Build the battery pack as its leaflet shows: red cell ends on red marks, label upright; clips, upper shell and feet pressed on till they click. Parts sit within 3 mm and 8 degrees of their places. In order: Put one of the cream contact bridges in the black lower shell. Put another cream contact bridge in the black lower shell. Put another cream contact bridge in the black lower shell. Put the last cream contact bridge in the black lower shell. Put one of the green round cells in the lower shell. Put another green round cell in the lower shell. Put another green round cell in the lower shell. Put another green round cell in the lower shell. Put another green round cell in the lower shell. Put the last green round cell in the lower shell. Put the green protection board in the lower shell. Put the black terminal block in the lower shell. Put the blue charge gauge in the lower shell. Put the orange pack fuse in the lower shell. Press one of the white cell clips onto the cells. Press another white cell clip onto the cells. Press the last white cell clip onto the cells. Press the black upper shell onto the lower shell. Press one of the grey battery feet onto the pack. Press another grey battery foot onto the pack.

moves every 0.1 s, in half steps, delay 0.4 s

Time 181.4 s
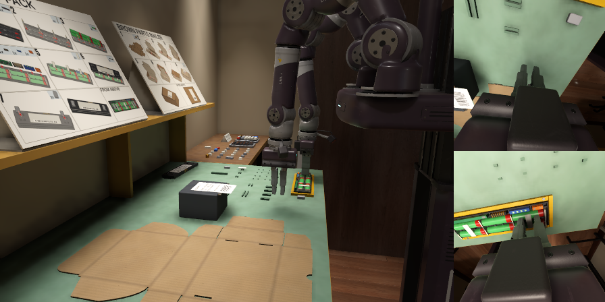C512 R575590569500600500523500597021e572463570 L539586497500600500597500476013e550460487

R400498559
R400496559
R401496558
R401496558
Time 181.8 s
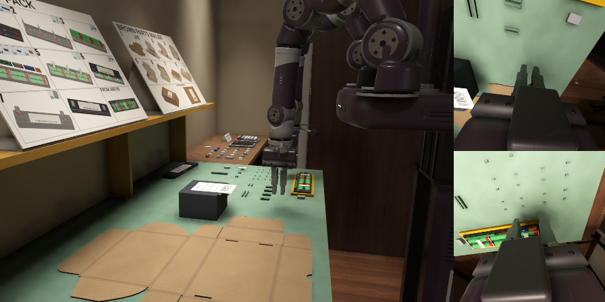C512 R559587578500600500523500597039e568461572 L539586497500600500597500476013e550460487

R407500556
R415502550
R438510537
R463514521
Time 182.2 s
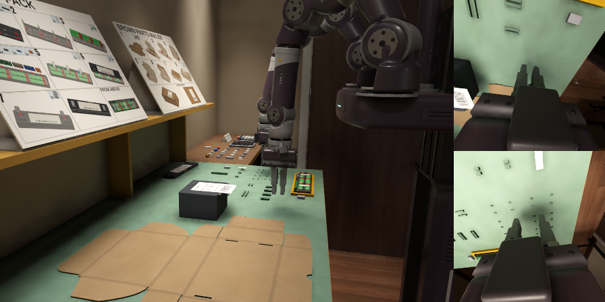C512 R538587591501600499523500597039e561466575 L539586497500600500597500476013e550460487

R483510508
hold
hold
hold
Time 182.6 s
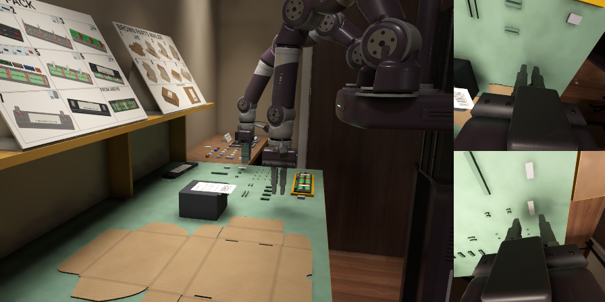C512 R521588601501600499523500597039e555475579 L539586497500600500597500476013e550460487

R503510502502502501500
R505520503500502500494
R503524502500502500500
R501520498
